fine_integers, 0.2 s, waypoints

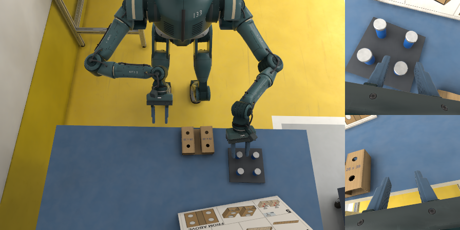R 541 -98 64, 82 0 -58, 0 -100 -1, 45. L 686 245 63, 64 10 -76, 14 -99 0, 46. Base. Camera 956 -18 1162, -37 -2 -93, -2 100 -2
54145,-9787,6399,-27841,78,-14453,4465,68621,24461,6261,-28945,-2082,-10592,4602,0,0,0

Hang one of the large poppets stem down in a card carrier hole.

54144,-9792,6394,-27842,78,-14453,4465,68619,24461,5860,-28933,-2079,-10621,4602,0,-4,0
